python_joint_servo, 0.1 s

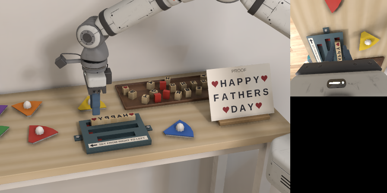R joints -44 55 69 0 55 -31, 548 478 68, 1 2 -100, 97 -25 1, 28. Torso joints 497. Base. Camera -492 886 743, 76 -41 -50, -47 -88 1
arm.servo_j([-0.774, 0.959, 1.203, 0.005, 0.958, -0.542])
arm.gripper.move(0.028)
torso.move(0.497)
base.move(0.000, 0.000, 0.000)

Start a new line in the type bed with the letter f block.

arm.servo_j([-0.725, 0.888, 1.319, 0.005, 0.922, -0.460])
